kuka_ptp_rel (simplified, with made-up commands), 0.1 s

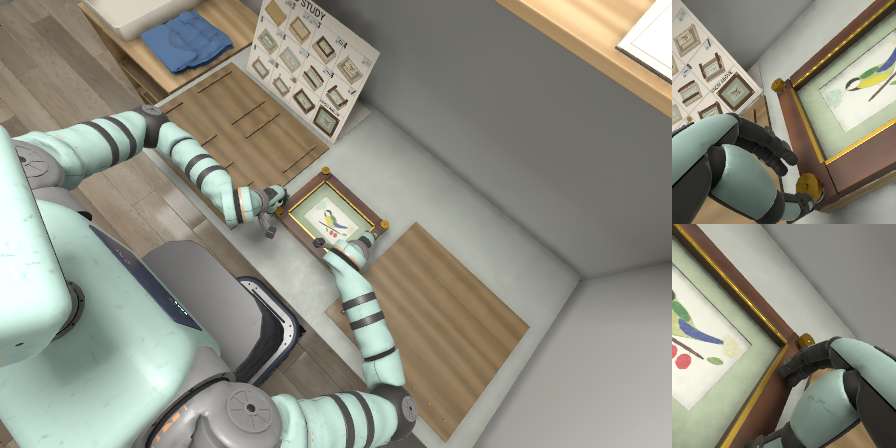R joints 35 45 -53 113 44 -92 96, 449 -163 49, 0 0 -100, 100 -4 0, 62, tips 12 2 105, 20 76 105, 5 76 105. L joints 49 34 -73 122 61 -128 144, 373 72 75, 1 0 -100, -98 -20 -1, 27, tips 13 -20 105, 20 -59 105, 5 -59 105. Torso joints 300. Base. Camera 183 -228 871, 31 18 -93, 68 -73 8

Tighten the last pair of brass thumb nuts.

R: GRIP(62.1)
R: SET_middle({middle_x -0.3, middle_y 1.1, middle_z 0.0})
L: GRIP(26.6)
